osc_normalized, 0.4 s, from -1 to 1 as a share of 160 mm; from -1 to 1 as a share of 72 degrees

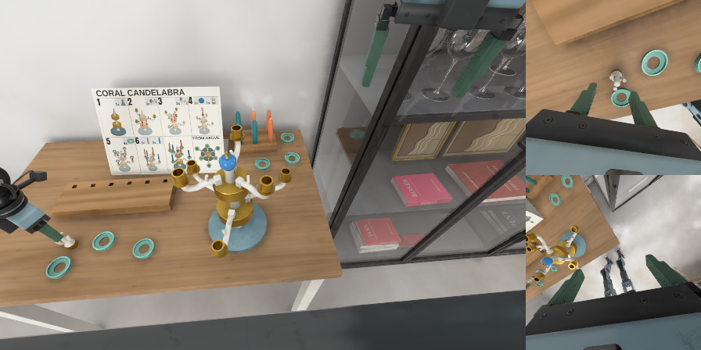R 430 -240 502, 0 -1 -100, -33 -94 1, 110. L 477 537 91, 0 0 -100, -50 -86 0, 58. Base. Camera 134 -6 664, 65 -5 -75, -8 -100 0

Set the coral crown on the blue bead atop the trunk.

[0.000, 0.000, 0.000, 0.000, 0.000, 0.000, -1.00, 0.011, -0.034, -0.072, 0.007, 0.006, -0.003, 0.01, 0.000, 0.000, 0.000]
